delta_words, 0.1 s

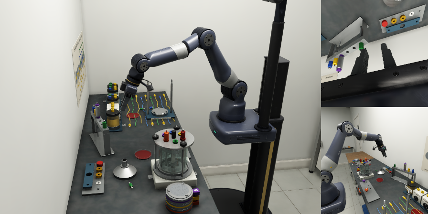R -172 574 1341, -38 92 -5, 13 0 -99, 30. Base. Camera 1713, 0 39 92, 100 0 0

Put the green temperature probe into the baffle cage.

R left 47 down 13 away 25 ccw 1 tipright 1 B500500500
